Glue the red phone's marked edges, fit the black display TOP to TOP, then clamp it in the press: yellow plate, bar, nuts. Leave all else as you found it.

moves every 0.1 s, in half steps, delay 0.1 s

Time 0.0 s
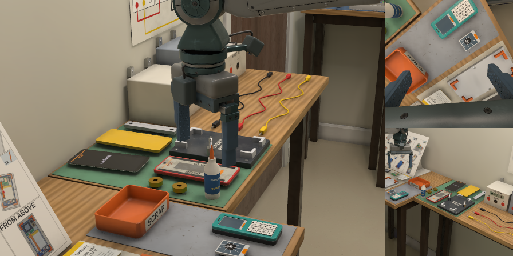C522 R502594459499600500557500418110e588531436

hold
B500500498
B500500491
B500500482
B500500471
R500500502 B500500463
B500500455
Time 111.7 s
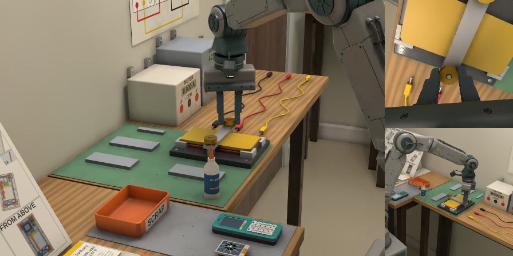C522 R517624563500600501400500507025e559539489

R498500500500620500500
R498500500500620500500
R498500500500618502500
R498500500500618502500
R498500500500620500500
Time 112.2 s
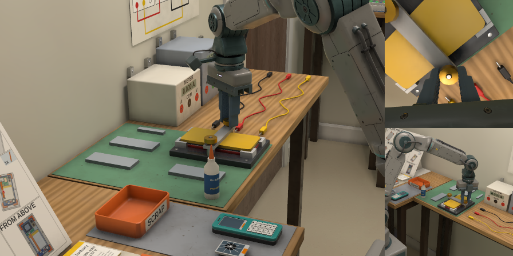C522 R517624563499600500458499591025e553540486

R498500500500620500500e465512482
R498500500500620500500
R498500500500612500500
R498500500500572500500
R498500500500528500500
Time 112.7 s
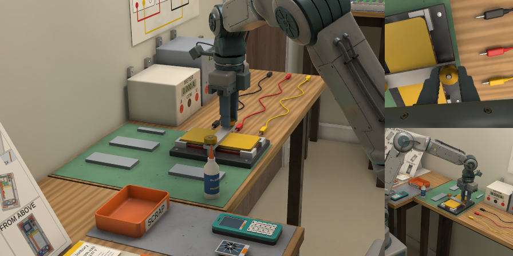C522 R518624563499600501556500583025e545544481

hold
hold
R500500500500500500500
hold
hold
hold
R500500500500500500500
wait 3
R500500500500492500512
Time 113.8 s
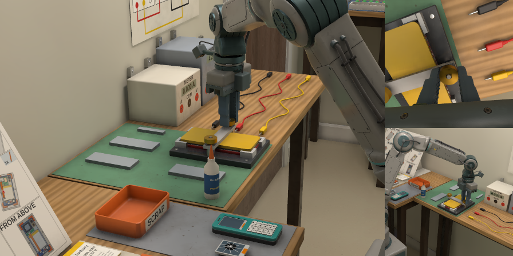C522 R518624563499600501561500580025e544544481

R498500500500452500500
R498500500500412500500
R498500500500390500500
R498500500500386500500
R500498500500386500500
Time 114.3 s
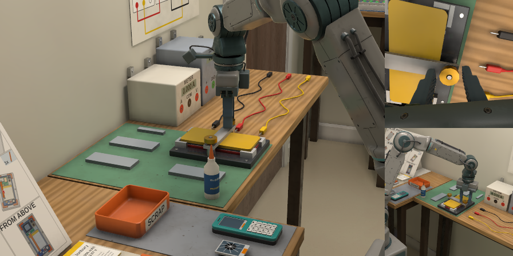C522 R517624563500600500492499600037e550541484

R502498500500386500500
R500500500500386500500
R500500500500386500500
R500500500500386500500
R502500500500386500500
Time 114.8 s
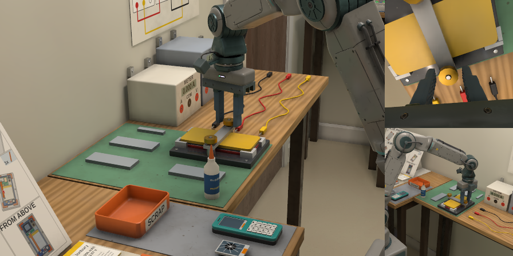C522 R517624563500600501416499554037e555540487

R500500500500386500500
R500500500500386500500
R500500500500386500500
R502500500500386500500
R500500500500386500500
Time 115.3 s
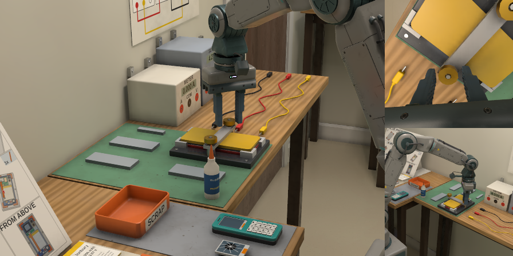C522 R517624563499600501410500456037e561538490

R500500500500386500500
R500500500500386500500
R500500500500386500500
R500500500500386500500
R500498500500394500500
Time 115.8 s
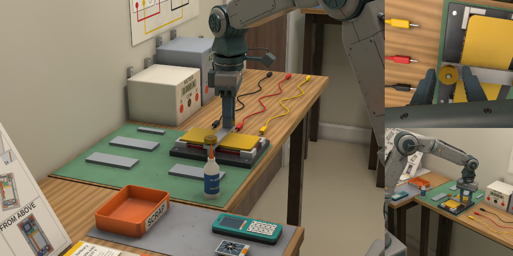C522 R517624562499600500491500400037e565538493

R500498500500432500500
hold
R500500500500496500500
hold
hold
R500500500500544500479e488500491
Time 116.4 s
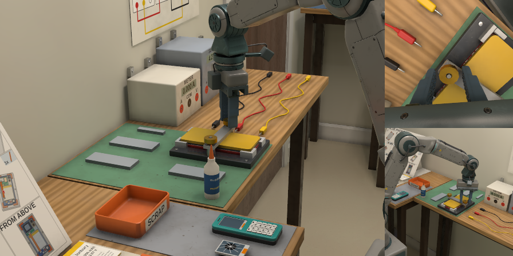C522 R517624563499600500531500405037e566538494

R500500500500586500500
R498500500500606500500
R498500500500608500500
R498500500500608500500
R498500500500608500500
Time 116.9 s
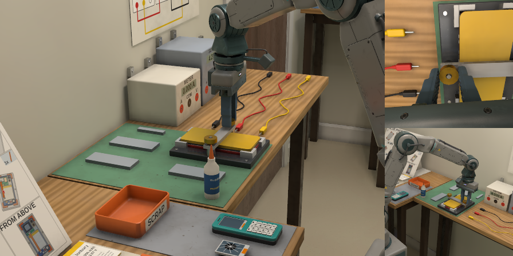C522 R517624563499600500456500410027e563538492

R500500500500608500500
R500500500500608500500
R500500500500608500500
R498500500500610500500
R498500500500610500500
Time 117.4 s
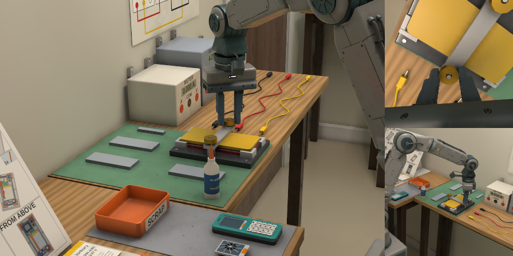C522 R517624563499600501401499486027e560538490

R498500500500608500500
R498500500500608500500
R498500500500604500500
R498500500500584500500e478508489
R498500500500562500500
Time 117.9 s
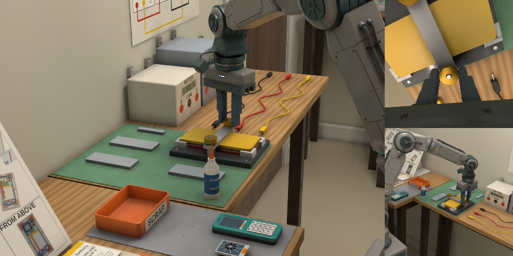C522 R517624563499600501431499572027e556539487

R498500500500550500500
R498500500500548502500
R498500500500548502500
R498500500500548500500
R498500500500548500500
